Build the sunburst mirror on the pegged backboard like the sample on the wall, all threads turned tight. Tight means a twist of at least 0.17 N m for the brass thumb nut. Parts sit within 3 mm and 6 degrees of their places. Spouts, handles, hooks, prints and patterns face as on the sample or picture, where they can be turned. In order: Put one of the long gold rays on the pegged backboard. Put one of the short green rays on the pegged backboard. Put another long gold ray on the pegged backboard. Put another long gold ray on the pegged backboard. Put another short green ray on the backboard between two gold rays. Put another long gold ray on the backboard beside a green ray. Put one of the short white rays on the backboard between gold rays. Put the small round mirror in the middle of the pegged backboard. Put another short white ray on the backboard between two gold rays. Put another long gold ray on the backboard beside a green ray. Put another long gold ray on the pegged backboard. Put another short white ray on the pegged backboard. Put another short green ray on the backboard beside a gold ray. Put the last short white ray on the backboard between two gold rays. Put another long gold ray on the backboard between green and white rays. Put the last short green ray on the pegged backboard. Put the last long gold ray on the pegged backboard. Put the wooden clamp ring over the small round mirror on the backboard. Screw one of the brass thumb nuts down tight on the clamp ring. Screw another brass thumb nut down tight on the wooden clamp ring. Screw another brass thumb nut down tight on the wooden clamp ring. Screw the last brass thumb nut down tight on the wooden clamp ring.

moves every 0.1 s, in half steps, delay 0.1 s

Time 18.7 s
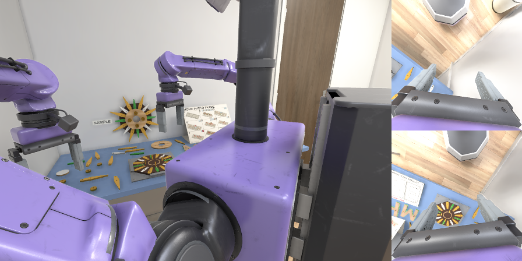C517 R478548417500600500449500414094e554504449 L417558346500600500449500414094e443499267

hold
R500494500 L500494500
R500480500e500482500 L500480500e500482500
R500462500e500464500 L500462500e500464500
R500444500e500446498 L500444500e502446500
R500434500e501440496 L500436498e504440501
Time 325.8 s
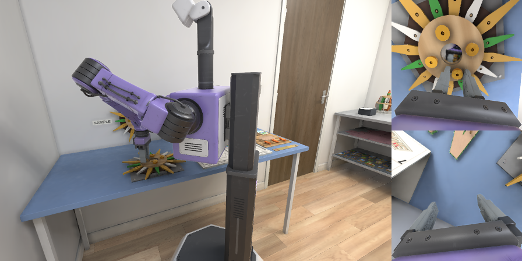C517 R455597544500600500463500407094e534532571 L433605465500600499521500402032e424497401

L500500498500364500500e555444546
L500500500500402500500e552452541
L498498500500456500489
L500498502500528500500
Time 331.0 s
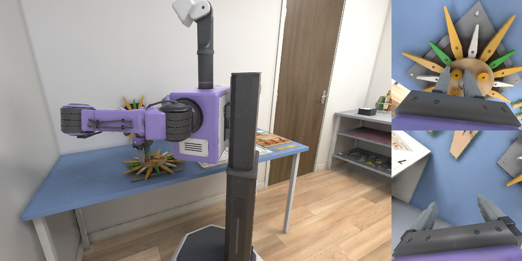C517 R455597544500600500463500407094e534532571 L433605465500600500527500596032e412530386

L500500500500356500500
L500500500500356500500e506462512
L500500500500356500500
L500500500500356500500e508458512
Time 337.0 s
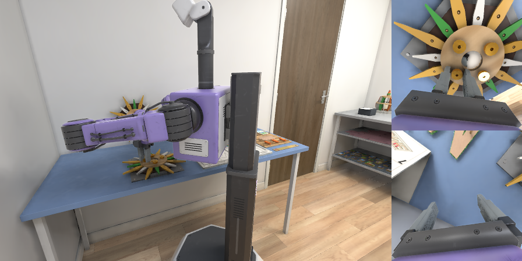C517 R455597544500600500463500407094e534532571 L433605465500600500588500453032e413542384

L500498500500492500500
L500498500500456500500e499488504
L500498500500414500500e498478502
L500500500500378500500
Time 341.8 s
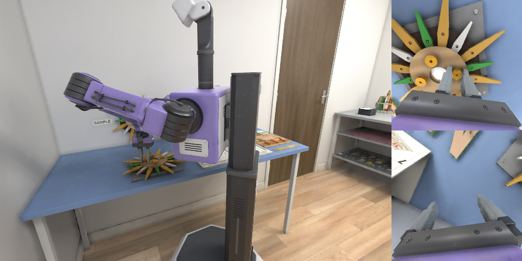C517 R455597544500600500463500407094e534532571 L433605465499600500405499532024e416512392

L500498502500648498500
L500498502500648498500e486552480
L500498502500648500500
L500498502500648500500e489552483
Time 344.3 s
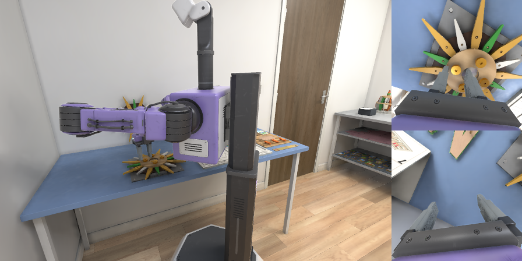C517 R455597544500600500463500407094e534532571 L435600464500600500573500568039e412529385

L550496479498452500500
L552500477498452500500
L550506481498456500500
L541514483500464500500
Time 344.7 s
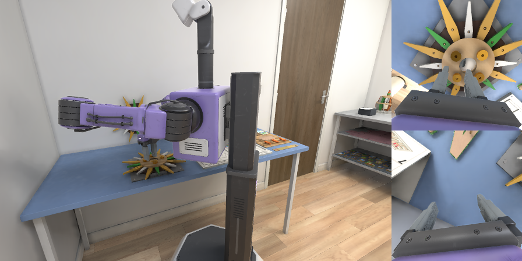C517 R455597544500600500463500407094e534532571 L443600461500600500552500585039e413525385

L529522488500478498500
L516528493500488498500
L507524497
hold
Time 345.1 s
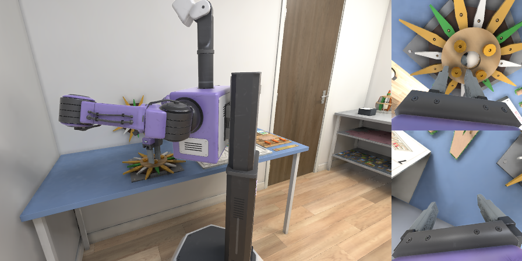C517 R455597544500600500463500407094e534532571 L447604459501600500543500590039e413525386

L500506500500516500481e498514498
L500502500500544500500
L498500500500556500500
L498500500500544500500
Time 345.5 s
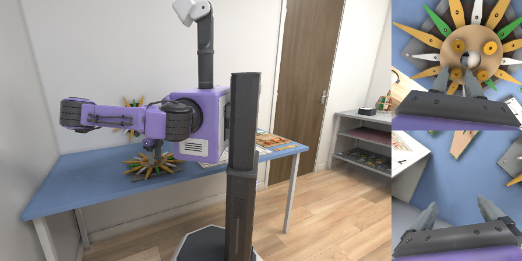C517 R455597544500600500463500407094e534532571 L447605459501600500558500582039e412527386

hold
hold
hold
hold
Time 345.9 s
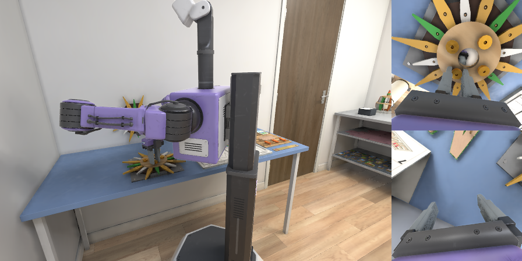C517 R455597544500600500463500407094e534532571 L447605459501600500565500576024e412528386

hold
L500500500500500500495
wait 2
L500500500500526500500e500512500
L500500500500550500500
L500500500502574500500
L502500500502578500500e499524496
L502500498502560500500
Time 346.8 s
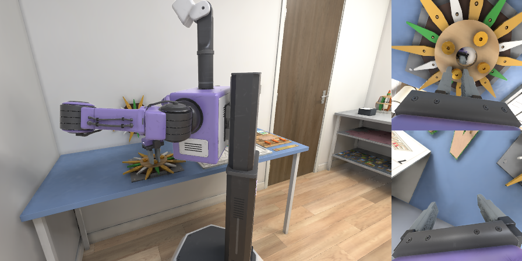C517 R455597544500600500463500407094e534532571 L447605460501600500581500558025e412530385

hold
L500500498500514500500
hold
hold
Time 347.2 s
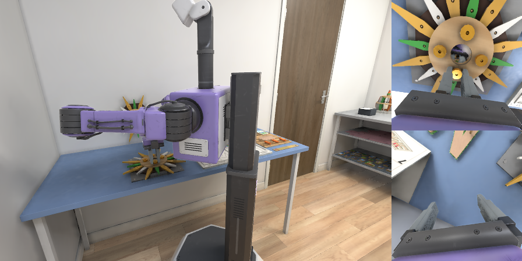C517 R455597544500600500463500407094e534532571 L447605459500600500591500541023e412532385

hold
L500500500500504500516
hold
L500500500500502500500
hold
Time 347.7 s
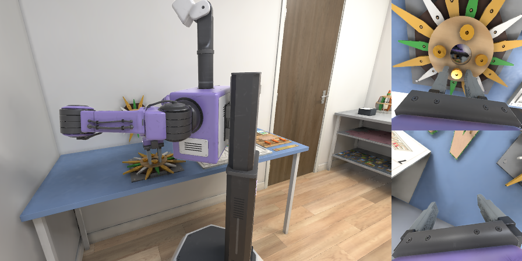C517 R455597544500600500463500407094e534532571 L447605459500600500592500540039e412532385

L500490500500498500500
L500474500500494500500
L506466512500484500500
L513472532500470500500e505476540
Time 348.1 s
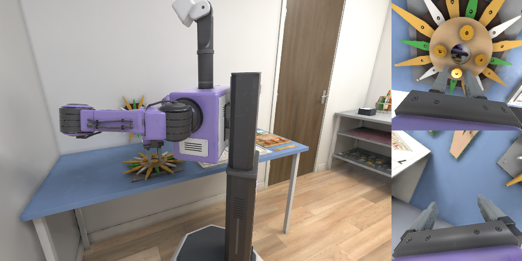C517 R455597544500600500463500407094e534532571 L447602460500600500590500543039e412529385

L523484552500458500500e506480561
L526494565500450500500e510484574
L526502564500454500500e512488573
L522514554500462500500e512500564
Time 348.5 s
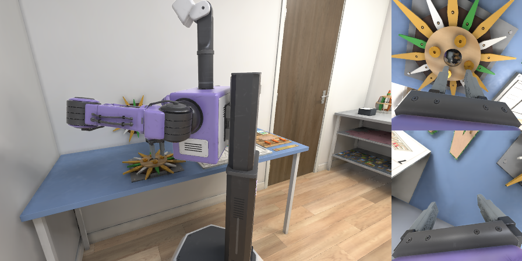C517 R455597544500600500463500407094e534532571 L451600469500600500577500564039e414526396

L516524537500476500500
L510528521
L502524509
L502514502
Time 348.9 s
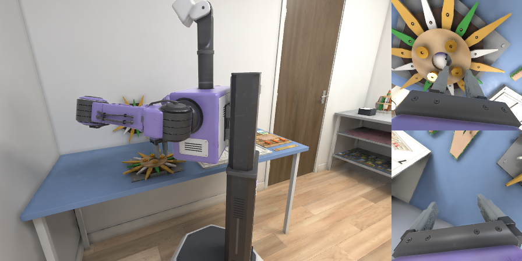C517 R455597544500600500463500407094e534532571 L453604474500600500570500571039e415528402

L500506500500514498481
L500502498500542500500
L500500500500554500500e497522495
L500500500502544500500
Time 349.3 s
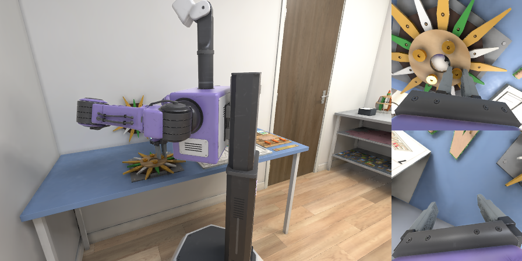C517 R455597544500600500463500407094e534532571 L453605473500600500580500560023e415529402

hold
hold
L500500500500506500500
hold
hold
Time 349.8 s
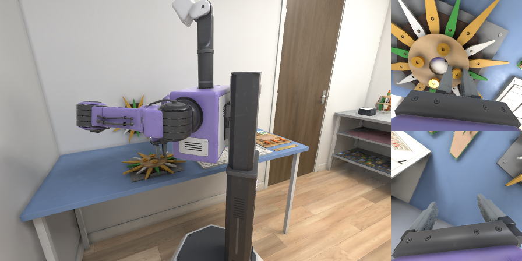C517 R455597544500600500463500407094e534531571 L453605473500600500585500553023e414531401

hold
L500500500500504500515
hold
hold
hold
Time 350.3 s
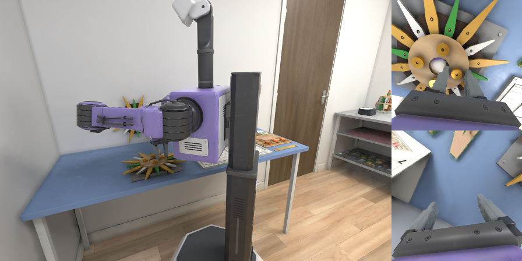C517 R455597544500600500463500407094e534531571 L453605474500600500586500551038e414531401

L500492500500502500500
L500480500500504500500
L488472506500512500500
L466472513500524500500
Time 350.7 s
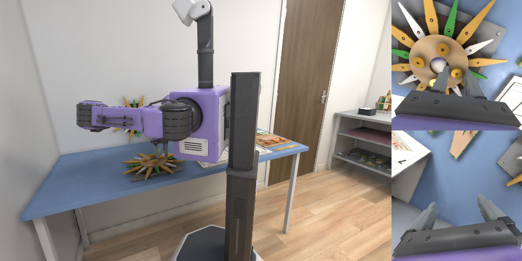C517 R455597544500600500463500407094e534531571 L453602474500600500587500550038e414530401

L441480523500534500500
L425490530500542500500e497522493
L430502527500538500500
L448516521500526500500
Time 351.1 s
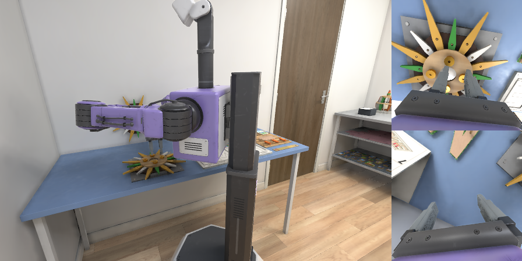C517 R455597544500600500463500407094e534532571 L442600478500600500595500531038e414532400

L471524512500514500500
L487528505
L496522501
L498514500
